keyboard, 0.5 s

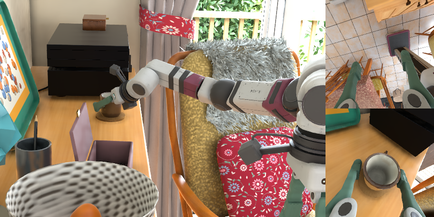R -145 521 1552, -52 54 66, 79 0 62, 88. L 203 371 583, 0 100 0, -9 0 100, 100. Camera 565, 1 32 95, 100 -4 0

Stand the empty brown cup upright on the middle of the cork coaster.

R> d32 r57 s40 z12
